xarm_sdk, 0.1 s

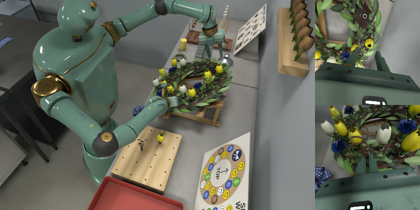R 467 101 159, 13 82 -56, 91 13 39, 11. L 618 296 345, 35 2 -94, 94 1 35, 47. Base. Camera 661 -641 971, -24 62 -75, 94 34 -1
right.set_servo_cartesian([467.1, 100.9, 158.5, 145.4, -46.7, 124.5])
right.set_gripper_position(81)
left.set_servo_cartesian([617.5, 295.7, 345.4, 159.8, -0.6, 91.0])
left.set_gripper_position(364)
base.move(0.0, 0.0, 0.0)

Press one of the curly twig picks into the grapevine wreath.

right.set_servo_cartesian([468.7, 99.2, 154.6, 145.8, -46.5, 124.1])
right.set_gripper_position(52)
left.set_servo_cartesian([617.5, 295.4, 345.4, 159.8, -0.6, 91.0])
